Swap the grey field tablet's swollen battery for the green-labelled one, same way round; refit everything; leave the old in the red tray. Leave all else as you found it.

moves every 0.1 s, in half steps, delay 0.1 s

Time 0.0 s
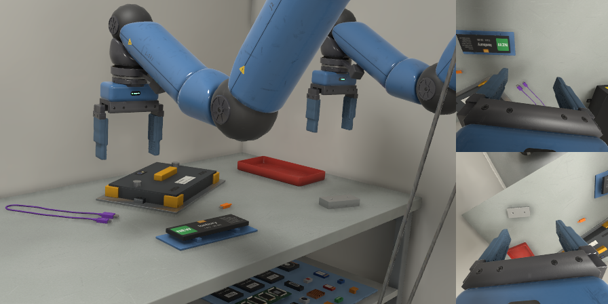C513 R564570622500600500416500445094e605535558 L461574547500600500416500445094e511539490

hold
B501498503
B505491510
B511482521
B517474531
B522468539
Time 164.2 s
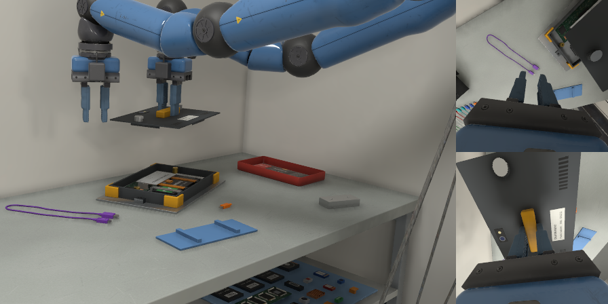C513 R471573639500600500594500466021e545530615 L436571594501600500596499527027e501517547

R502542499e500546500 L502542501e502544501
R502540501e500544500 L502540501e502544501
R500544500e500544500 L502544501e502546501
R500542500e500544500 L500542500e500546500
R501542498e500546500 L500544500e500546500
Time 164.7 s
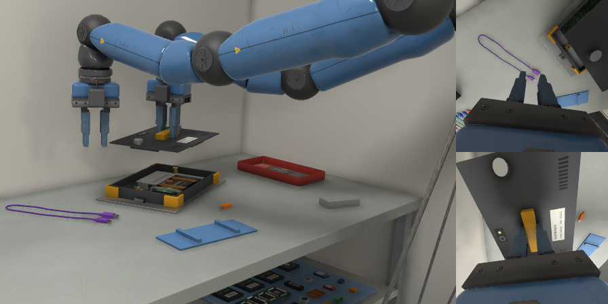C513 R471585639500600500594500466021e545543615 L437583594501600500596499527027e501529547

R501540498e500544500 L500542500e500546500
R501542498e500544500 L501544498e500546500
R502544501e502546501 L501544498e500546500
R502542501e502546501 L500544500e500546500
R500536500e500542500 L502536501e502544501
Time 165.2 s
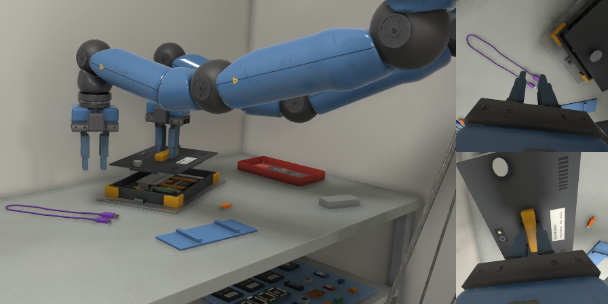C513 R471598639500600500594500466021e545556615 L436595594500600500596500527027e501542547

R500524500e498536499 L502526501e500540500
R501512498 L500514500
hold
L502498499
hold
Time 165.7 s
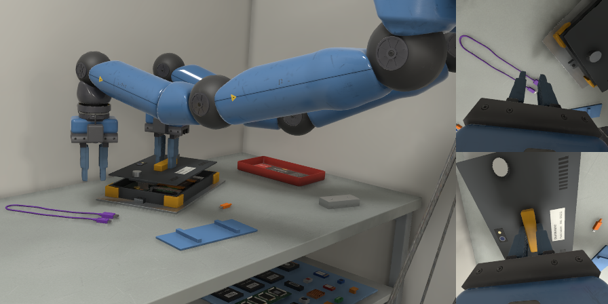C513 R471601639500600500594500466021e545560615 L436599594501600500596499527027e500546547

R502500501
hold
R499502502
R499512502
R502518501
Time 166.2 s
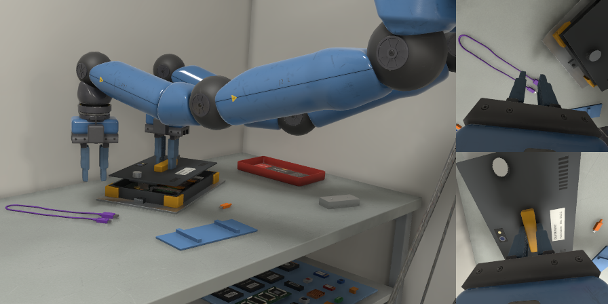C513 R470603640500600500594500466021e545560616 L436599594501600500596499527027e500547547

R502520501
R500518500
R500514500
R502510501
hold
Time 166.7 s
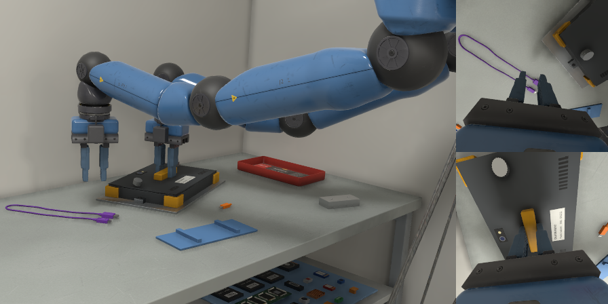C513 R471607640500600501594500466021e546562615 L436599594501600500596499527027e500546547

hold
R500502500500502500500 L500500500
hold
hold
hold
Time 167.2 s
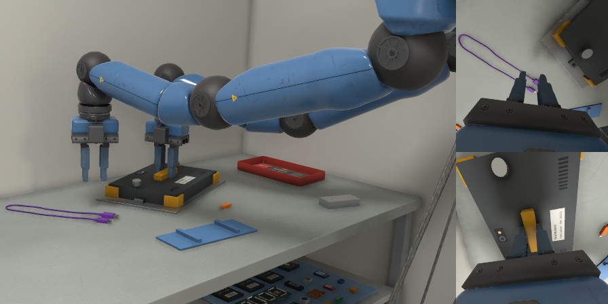C513 R471607640500600501594500466021e546562615 L437599594501600500596499527027e500547547

hold
hold
R502500501
R502502501500500500515
hold
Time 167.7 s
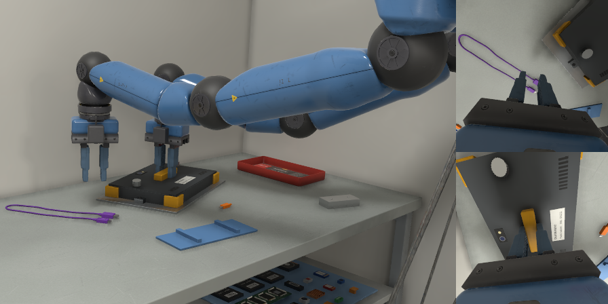C513 R471607640500600500594500466021e546562615 L436599594501600500596499527027e500547547

hold
hold
hold
R500498500
hold
hold
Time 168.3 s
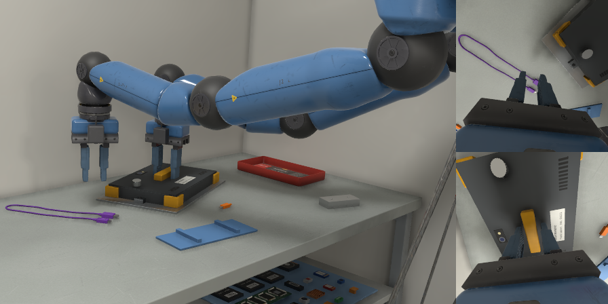C513 R471607640500600500594500466036e546562615 L436599594501600500596499527027e500547547

hold
hold
R500488500
R499476502500502500491 L502500501500502500500
R501464511500508500500 L507500506500504500500
R504462524500516500500 L516498517500506500500
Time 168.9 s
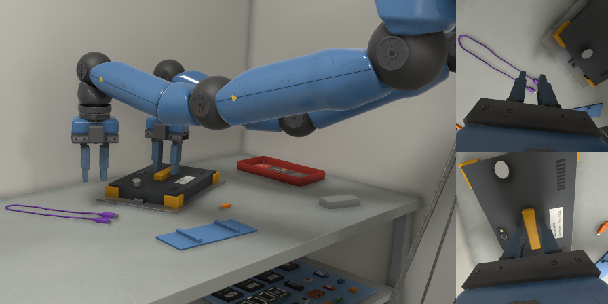C513 R471604640500600500594500465036e545561615 L437599594501600500597499526027e501547547

R506474541500526500500 L529498532499512502500
R509492552498532499500 L541500548499520502500
R510498558500534500500 L552500561500524500500
R510498558500536500500 L559500567500526500500
R508498556500536500500 L560502565500526500500
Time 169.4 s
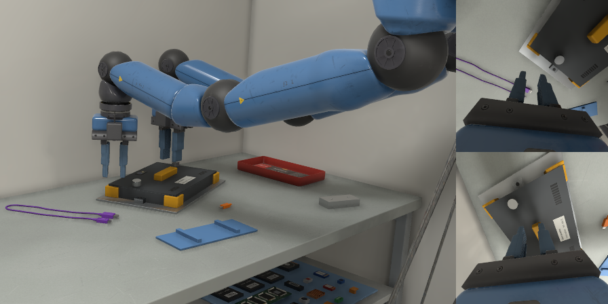C513 R473600654500600500579500438027e545555623 L449599608500600500600500507027e507548554

R507496553500534500500 L553504557500522500500
R506498547502530501500 L534506536501506498500
R505502538502524501500 L514510516501492498500
R504510524500516500500 L503508505500488500500
R501512511500508500500 L500504500502492501500
